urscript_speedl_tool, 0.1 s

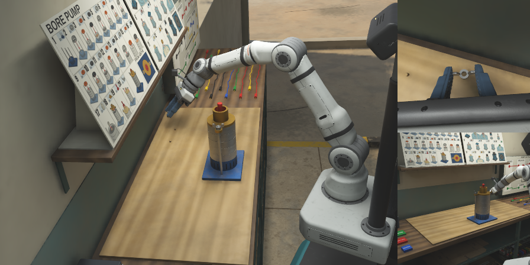R -190 799 1516, -69 71 -16, -23 0 97, 35. Base. Camera 871, -4 51 86, 100 9 0

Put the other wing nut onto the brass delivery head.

speedl(in_tool([0.025, -0.190, -0.157, 0.50, 0.02, -0.54]), a=5)
rq_move(255)
set_base([0.000, 0.000, 0.00])
